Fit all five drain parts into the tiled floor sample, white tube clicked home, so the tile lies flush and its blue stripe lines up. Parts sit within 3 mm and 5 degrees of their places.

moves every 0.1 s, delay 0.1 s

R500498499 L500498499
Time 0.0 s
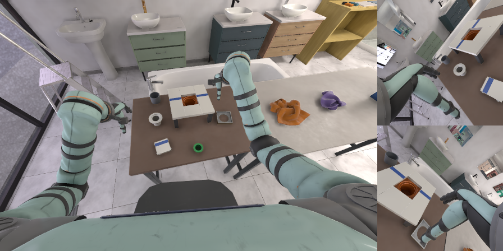C556 R535603369500600500494500600081t513490603i518589604m503590605e568604296 L440604325500600500506500400080t513510603i518411604m503410605e408613262

B501497495
B504489481
B507480464
R507501501 L507498501 B510472450
B512466441
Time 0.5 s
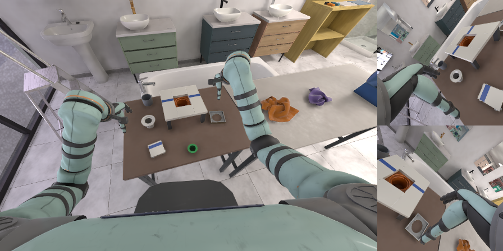C556 R536603369501600500494500600081t513490603i518589604m503590605e568603298 L441604326501600500506500400080t513510603i518411604m503410605e409612261

B512463437
B511465440
B510471449
B507480464
B504490481
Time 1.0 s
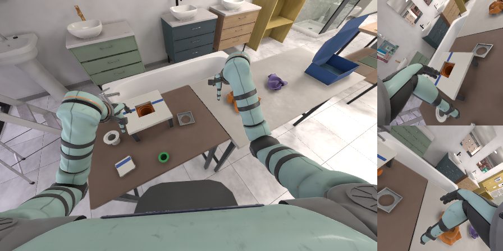C556 R534603368499600500494500600081t513490603i518589604m503590605e564604295 L439603324500600500506500400080t513510603i518411604m503410605e404612259

hold
hold
hold
hold
hold
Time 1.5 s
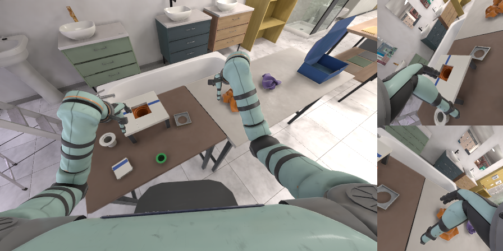C556 R535603369500600500494500600081t513490603i518589604m503590605e569604296 L440604325500600500506500400080t513510603i518411604m503410605e409613263

hold
hold
hold
hold
hold
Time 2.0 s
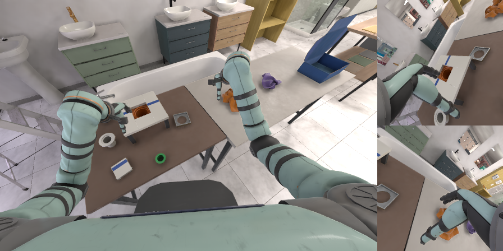C556 R535603369500600500494500600081t513490603i518589604m503590605e568604296 L440604325500600500506500400080t513510603i518411604m503410605e408612262

R501498499e498502503 L501497499e497500505
Re497505505 Le493501510
R501498499e495509507 Le488500513
Re493510509 Le481497515
R500497499e492512510 Le476493517
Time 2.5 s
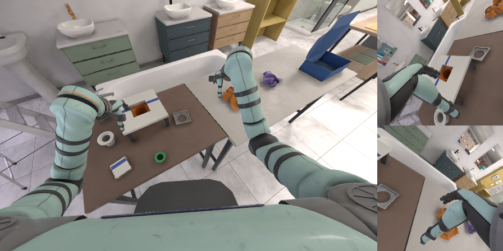C556 R535599368500600500494500600081t513490603i518589604m503590605e567602296 L440599324500600500506500400080t513510603i518411604m503410605e405609265

Re490512511 Le474490518
Re489513512 L500497499e475488518
Re488513512 Le477488517
Re487512512 Le480489515
R500498499e486511510 Le484490512
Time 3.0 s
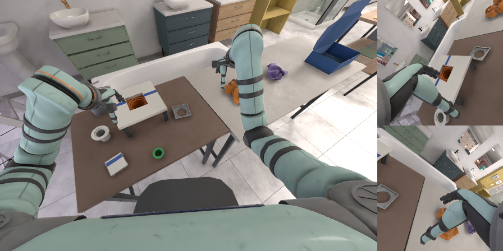C558 R536587364500600500494500600081t513490603i518589604m503590605e562598298 L440588320500600500506500400080t513510603i518411604m503410605e392592270

Re487509509 L501498499e488492510
Re489508507 Le492496508
R501499498e492506505 L501499498e495498506
Re495503503 Le498500503
hold
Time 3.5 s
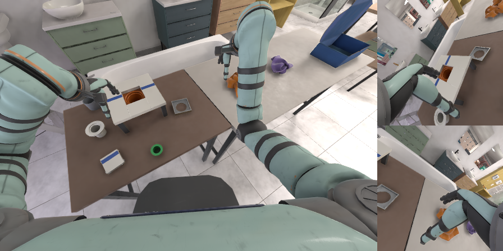C559 R536580361500600500494500600081t513490603i518589604m503590605e555595299 L441580317500600500506500400080t513510603i518411604m503410605e386579272

hold
L501499499
hold
hold
Le499499500
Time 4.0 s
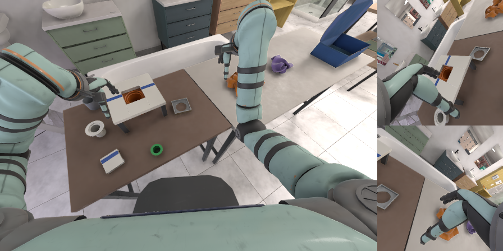C559 R536579361500600500494500600081t513490603i518589604m503590605e554595299 L441580317500600500506500400080t513510603i518411604m503410605e386579272

Le491487497
Le485475494
Le483469492
Le484466491
Le486463491
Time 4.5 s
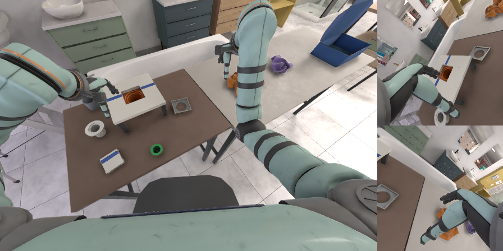C559 R536579361500600500494500600081t513490603i518589604m503590605e554595299 L441580317500600500506500400080t513510603i518411604m503410605e380569270

Le490470492
hold
hold
hold
hold
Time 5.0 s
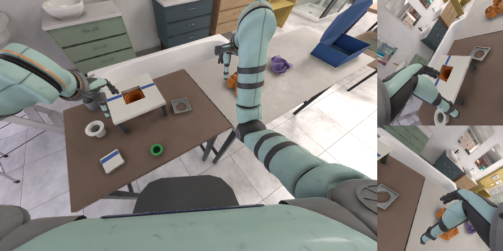C559 R536580361500600500494500600081t513490603i518589604m503590605e555595299 L441580317500600500506500400080t513510603i518411604m503410605e375557267

R501500499 L501500499e499495500
R501507499e519505505 L501506499e496485497
R501516500e535511509 L501515500e495485497
R502523500e538514510 L502522500e496494498
R502527500e537515509 L503526500499501500500e502546510
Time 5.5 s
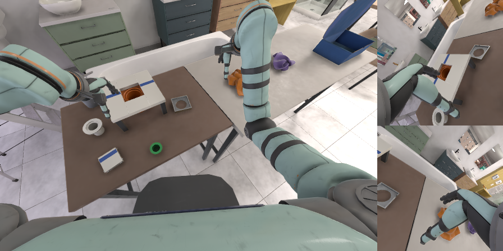C560 R536580360500600500494500600081t513490603i518589604m503590605e562595300 L441581316500600500506500400080t513510603i518411604m503410605e374549264

R501522500e532512510 L501524501499500500500e507574516
R500518499e530508511 L498526503498499499500e506559512
R500516498e533502512 L498528503498500500500e503538508
R501512497e536494513 L500523501498500500500e501526508
R502504496e534483512 L501512500e500515508
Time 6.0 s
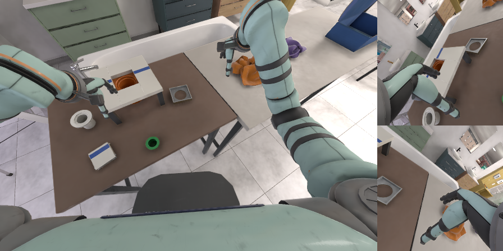C563 R536579353501600500494500600081t513490603i518589604m503590605e582585298 L441583310501600496506496400080t513510603i518411604m503410605e376559262

Re522482506 L501502500
hold
hold
hold
L500500500m500501500
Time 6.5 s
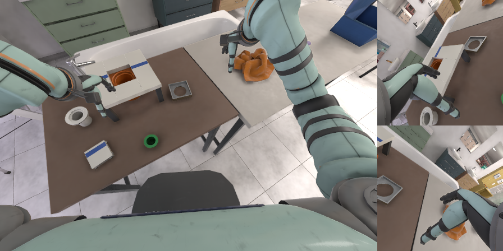C564 R537576350500600500494500600081t513490603i518589604m503590605e592576299 L441581309501600496506496400080t513510603i518411604m503410605e375559262

L495500504499499500500t500494501i500506501m500506500
L489500508499498500500t500489501i500511501m500512500
L480501512499497500500t500488501i500512501m500512500
L473502517498496500500t500488500i500511500m500512500
L467503522498494500500t500489500i500511500m500512500e498512491
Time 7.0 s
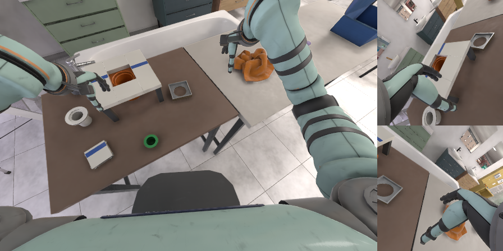C564 R537576350500600500494500600081t513490603i518589604m503590605e591576299 L434582313501600494510493401064t513499605i518423606m504422605e374560259

L462504525498493501500t500488500i500511500m500512500e500514493
L460506527498493501500t500488500i500511500m500512500
L460505527498494500500t500489500i500512500m500512500
L460506526498494500500t500490500i500512500m500511500
L460506527499493501500t500491500i500506500m500505500e506512507
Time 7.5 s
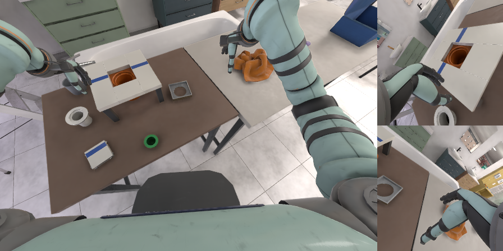C564 R537577350500600500494500600081t513490603i518589604m503590605e591576299 L413585328503599489521488403029t513482605i518440606m504441605e374565255

L460507527499493501500t500496500i500504500m500504500e508512511
L461507527498493500500t500500499i500502500m500501500e508509513
L461508526498493500500t500495498i500506498m500504499e510507516
L461509526498493500500t500498500i500501500m500501500
L461510526498493500500t500496499i500503499m500502499
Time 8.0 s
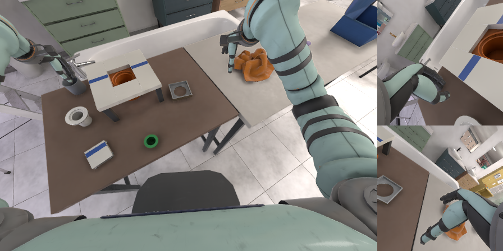C564 R537577350500600500494500600081t513490603i518589604m503590605e592576299 L390590343506599484534483407015t513475604i518449605m504447605e377570260

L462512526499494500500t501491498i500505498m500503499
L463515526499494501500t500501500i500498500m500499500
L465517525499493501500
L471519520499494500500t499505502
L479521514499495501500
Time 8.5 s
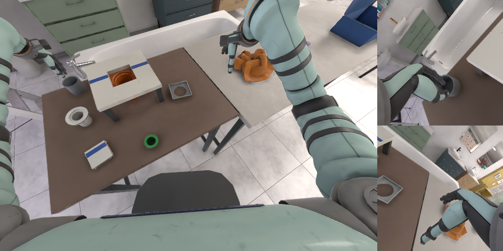C564 R537577350500600500494500600081t513490603i518589604m503590605e592576299 L370600357510598481544478413014t513474604i518447605m504447605e385569272

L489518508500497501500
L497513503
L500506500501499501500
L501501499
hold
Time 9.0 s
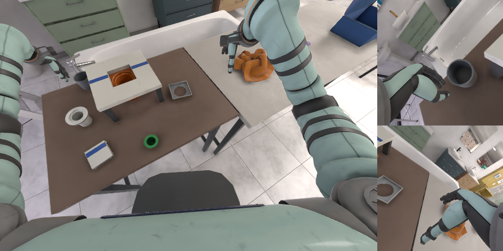C564 R537577350500600500494500600081t513490603i518589604m503590605e592576299 L365608360511597480548478415016t513475605i518446605m504446605e389568278

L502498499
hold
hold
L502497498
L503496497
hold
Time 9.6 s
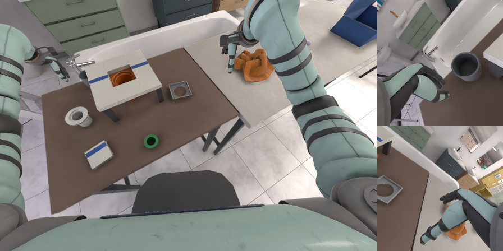C564 R537577350500600500494500600081t513490603i518589604m503590605e592576299 L365608360510598481548478415016t513475605i518446605m504446605e389569277

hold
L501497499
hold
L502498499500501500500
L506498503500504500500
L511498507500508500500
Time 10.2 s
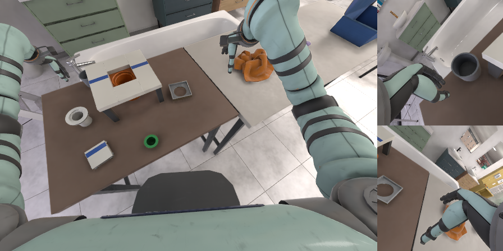C564 R537577350500600500494500600081t513490603i518589604m503590605e592576299 L365607360510598481548478415016t513475605i518446605m504446605e389569277

L517498511500512500500
L521498515500515500500
L522498516500516500500
L522497515500515500500
L519497512500511500500
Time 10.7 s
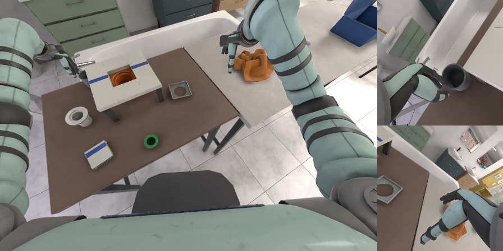C564 R537577350500600500494500600081t513490603i518589604m503590605e592576299 L374607368506597478526478406016t513475605i518446605m504446605e395566284

L514498508501506500500
L507498503
hold
L501498498
hold
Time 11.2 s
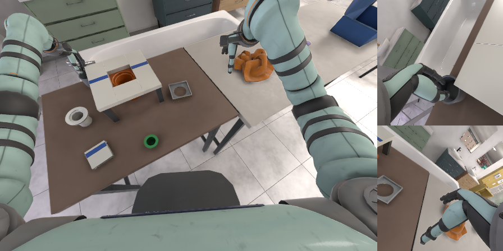C564 R537577350500600500494500600081t513490603i518589604m503590605e592576299 L379607372503598478516478404016t513475605i518446605m504446605e400564288

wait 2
L501505498
L501513497
L501517497
L501518497
L503518495
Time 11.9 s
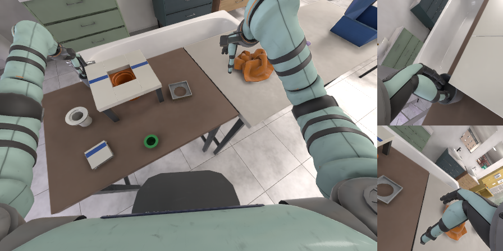C564 R537577350500600500494500600081t513490603i518589604m503590605e592576299 L379613372503598478516478404016t513475605i518446605m504446605e400566288

L504517493
L503518492
L502519492t502507501m500496501
L501518495t503511502m499494502
L500511498t503516503m499491502
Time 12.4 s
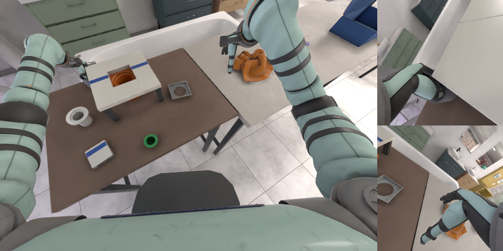C564 R536577351500600500494500600081t513490603i518589604m503590605e590577300 L380619371503598480516480403001t510463602i518446605m504453603e399572287

L500501498t504519504m499488503
L500494496t504522504m499486503
L497484495t505525504m499484503
L495474495t505527504m499483503
L494465494500501500500t505530504m499481503
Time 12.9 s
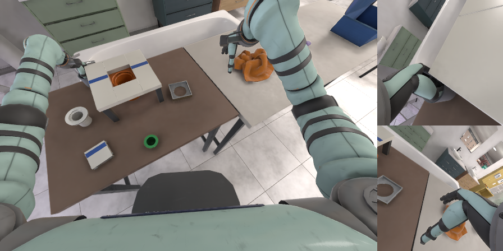C564 R537577350500600500494500600081t513490603i518589604m503590605e592576298 L380620369503598478516478404000t512462601i518447605m504455604e398571284

L495459493500502500500t504532504m499480503
L497453495t504533503m499480502
L502450496500501500500t502528503m499484502
L513454494500502500500t497494500m500505499
L524461492500502500500t496483499m501511499
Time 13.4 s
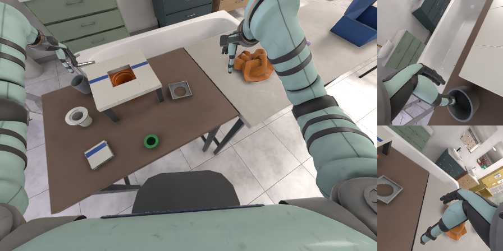C564 R537577350500600500494500600081t513490603i518589604m503590605e592576299 L377599368503598479514478403037t517491605i518446605m503436606e394564284

L537476489500502500500t497483499m501511499
L547490487t499490499
L550497487499502499500e499511496
L551500487
L551500486499502499500
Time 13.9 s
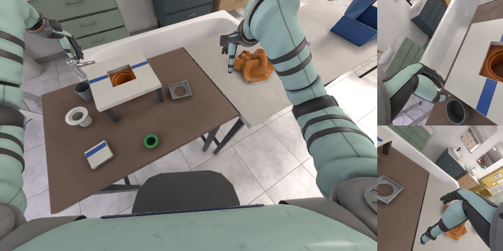C564 R537576350500600500494500600081t513490603i518589604m503590605e592576299 L398585362501598479510479403017t513476605i518446605m504446605e392566281

L550499486
L548501487500502499500
L545502488
L538504489499501499500
L530506491499501499500e510507505
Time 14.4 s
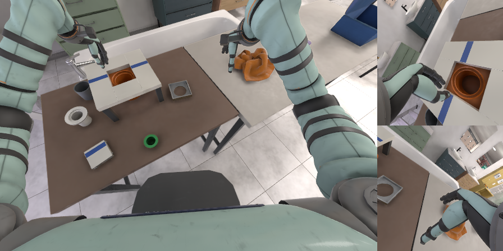C564 R537576350500600500494500600081t513490603i518589604m503590605e592576299 L424586355501598479507479403016t513475605i518446605m504446605e394569282

L522506493
L514505494
L507502496
hold
hold
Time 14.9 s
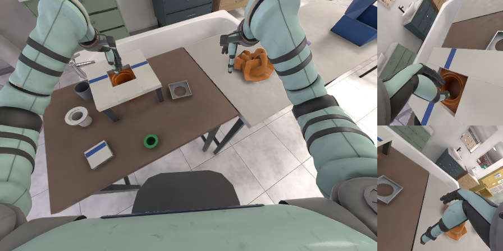C564 R537577350500600500494500600081t513490603i518589604m503590605e591576299 L434589352501598478506478403016t513475605i518446605m504446605e396571283

hold
hold
L500499499
L499499499
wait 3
L494496499t500503500i500497500m500497500
L486494499
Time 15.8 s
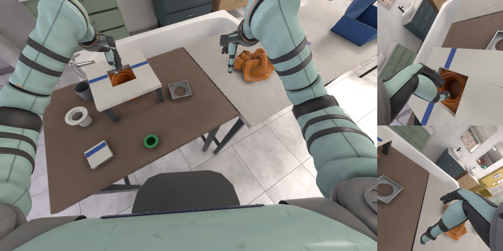C564 R537577350500600500494500600081t513490603i518589604m503590605e591576299 L434589352501598478506478403016t513475605i518446605m504446605e396571283

L476492499t500502500
L468491498500499500500t500499500m500501500
L461491498t500494499i500503500m500503500e489498490
L454492498500498500500t500498500i500501500m500502500e489499489
L452495498t500495499i500502499m500502499
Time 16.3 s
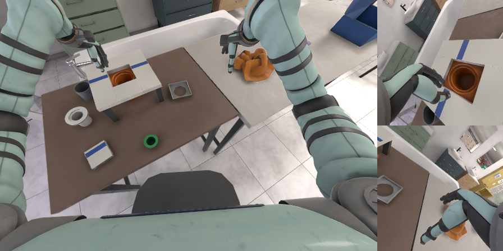C564 R537576350500600500494500600081t513490603i518589604m503590605e592576299 L419586352502598478507478403019t513476604i518444605m504445605e391569279

L452499498500499501500t500501500i500501500m499500500
L453504498501498501500
L454511498
L460521498500499501500
L467529499500498501500m501500500
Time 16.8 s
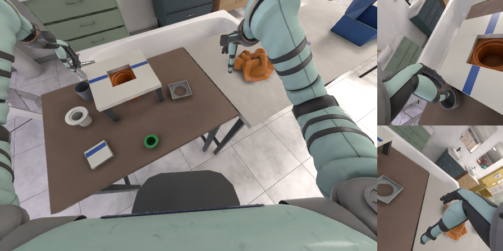C564 R537576350500600500494500600081t513490603i518589604m503590605e592576299 L393588352503598478510478403016t513475604i518446605m503446605e384569272

L479532499
L490532499e506518496
L497525499
L500516498500499500500
L501507498
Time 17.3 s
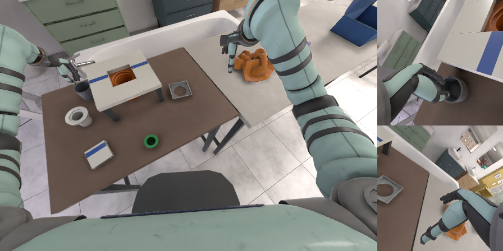C564 R537577350500600500494500600081t513490603i518589604m503590605e592576299 L382605352503598478512478403016t513475604i518446605m504446605e385577268

hold
hold
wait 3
L502497499
hold
hold
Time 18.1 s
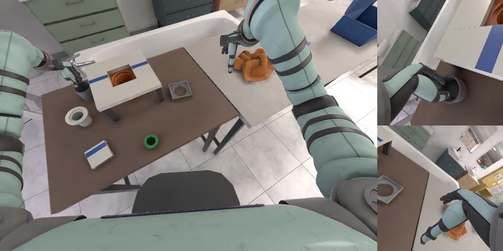C564 R537577350500600500494500600081t513490603i518589604m503590605e592576299 L382607352503598478512478403016t513475604i518446605m504446605e386578268

hold
L501505499
L501513499
L501518498
L502519498
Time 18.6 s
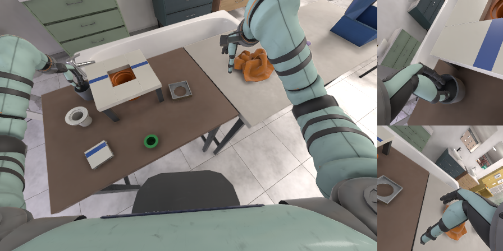C564 R537577350500600500494500600081t513490603i518589604m503590605e592576299 L382611352503598478512478403016t513475604i518446605m504446605e386579267

L502518496
L503517494
L503517493t501503501
L502519494499500500500t501507502m499495501
L501518496t502511503m499493501
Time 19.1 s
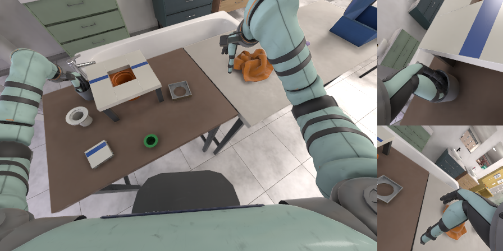C564 R536577351500600500494500600081t513490603i518589604m503590605e590577300 L382618351502598480513480403004t511466602i518446605m504452604e386583266

L499512499t502516504m499489502
L499503500t503521504m499487502
L499497500t504524504m499485502
L499492500t504527504m499483503
L499488501t504530504m499481503
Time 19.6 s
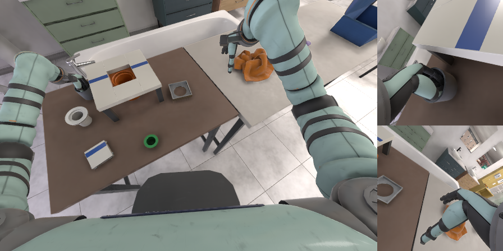C564 R537577350500600500494500600081t513490603i518589604m503590605e591576299 L383621350503598478513478403000t512462601i518446605m504455603e387584264

L500490501t504533504m498479503
Lt505535503m498478503
Lt506538503m498476503
Lt506541502m498474503
Lt505544502m498472503
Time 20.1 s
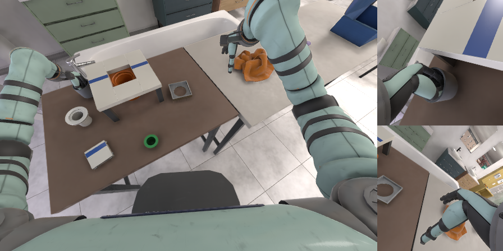C564 R537577350500600500494500600081t513490603i518589604m503590605e592576299 L382618351503598479513478403000t513461601i518446605m504454603e387583265

Lt505544502m498470503
Lm498469503
Lt505541501m498467503
Lt506540500i500498500m498467502
hold
Lt504539500
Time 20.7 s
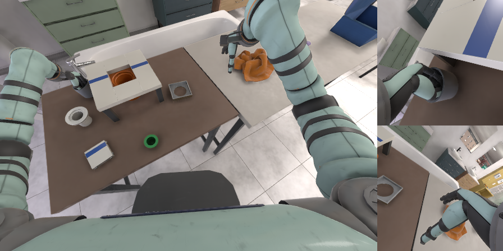C564 R537577350500600500494500600081t513490603i518589604m503590605e592576299 L382618351503598479513478403002t515465602i518446605m504453604e387583265

Lt498539501i500499501
Lt500539501
Lt500540501
Lt499539501m497469501
hold
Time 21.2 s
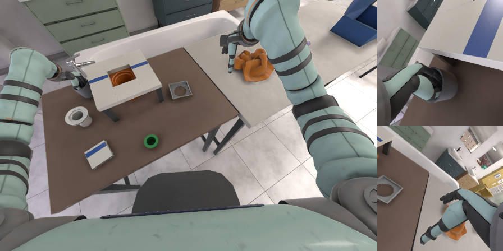C564 R537577350500600500494500600081t513490603i518589604m503590605e592576299 L382618351503598479513478403002t513463601i517445606m504452604e387583265

Lt499540501i500501499
Lm498470501
hold
hold
L501494498t500541502
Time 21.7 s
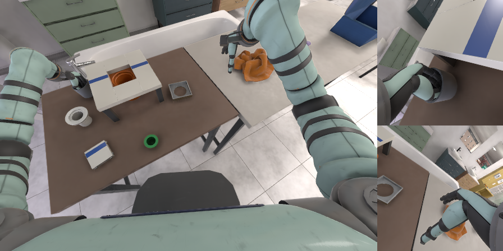C564 R537577350500600500494500600081t513490603i518589604m503590605e592576299 L382618351503598479513478403000t511462600i517447605m503452604e387583265

L501489498i501498501m499469502
L500484499t500542503i501497501
L500479499
L500474499t500542502m499470501
L500470499500501500500
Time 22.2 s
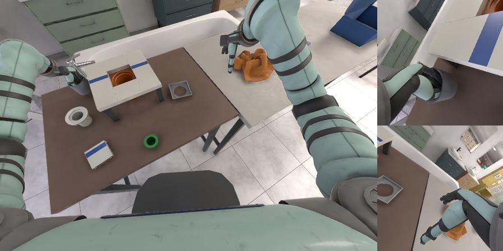C564 R537577350500600500494500600081t513490603i518589604m503590605e592576299 L382611351503598479513478403003t510464602i518446605m504450605e386580266

L500465498
L501461498500501500500i500498500
L505460498500501500500t501539501m499471501
L512462499500501500500
L526472500500501500500e504492511
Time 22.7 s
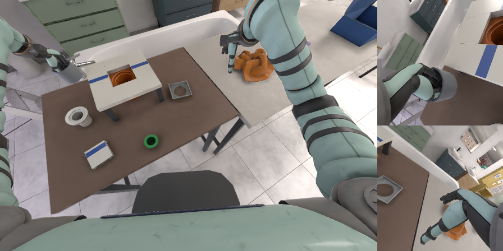C564 R537577350500600500494500600081t513490603i518589604m503590605e592576299 L383592350502598479511479403003t510464602i518447605m504450605e383571268

L538485500500501500500e507500511
L543494501500501500500i499497501e509503511
L544498501500502500500
L545499500
L544498500
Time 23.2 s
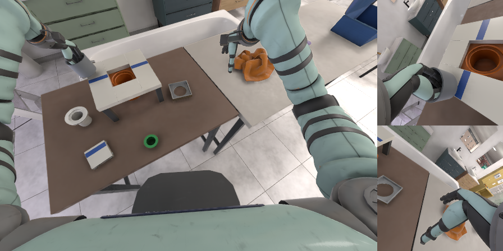C564 R537576350500600500494500600081t513490603i518589604m503590605e592576299 L404587351501598479508479403004t510464602i517444606m504450605e386569273

L541498501500501499500i500499499m499472500
L538499501
L534500500500501500500i501500500m498471501e515504513
L530501500
L525501500i501498500
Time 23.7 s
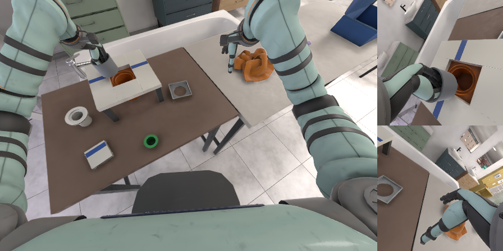C564 R537577350500600500494500600081t513490603i518589604m503590605e591576299 L425587352501598478507478403003t510464602i517446605m504451603e392570280

L520503499500501499500
L515503499
L510502499
L505500499
Li501497501
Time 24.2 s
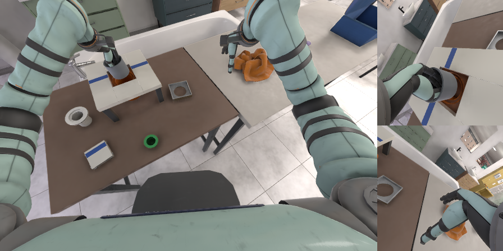C564 R537577350500600500494500600081t513490603i518589604m503590605e591576299 L434589352501598478506478403002t510464602i518447605m504451604e396571283

hold
Lm498470502
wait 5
Lm498472500
L500499499
hold
hold
Li500498501
hold
hold
Li500499500
hold
Li500500499
Li500500499
Lt501539501
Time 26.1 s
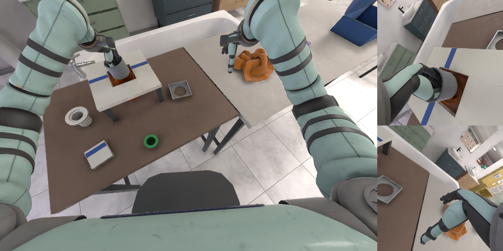C564 R537577350500600500494500600081t513490603i518589604m503590605e591576299 L434590352501598478506478403002t510464602i518447605m504451604e396572283

hold
hold
Lm498470502
hold
Lm498470501
Li500497501
hold
Lm498471501
hold
Li501499500
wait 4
L500502498500500501500
L499507499500500502500
L499511499500500503500m498472500
